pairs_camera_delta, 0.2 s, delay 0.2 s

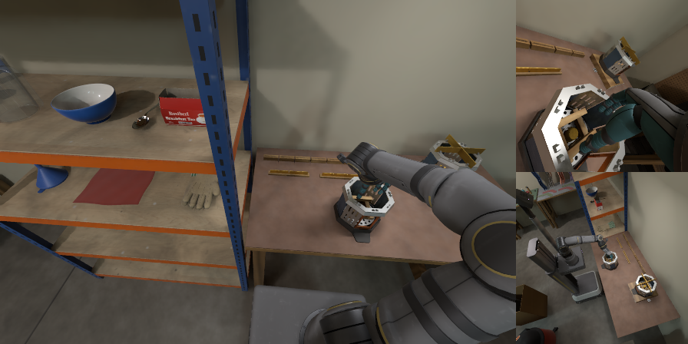R 356 66 667, 2 71 71, 95 -24 21, 56, tips 13 4 107, 18 70 105, 3 75 105. Base. Camera 668, 0 -68 -73

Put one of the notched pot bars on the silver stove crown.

position x=-18 y=-34 z=-12 rotation rx=+0.3 ry=-3.5 rz=-4.3 grip=-24 thumb thumb_x=+0 thumb_y=+11 thumb_z=-2 index index_x=+0 index_y=-12 index_z=+0 middle middle_x=+0 middle_y=-16 middle_z=+0 | base forward=+0 left=+0 turn_left=+0.0
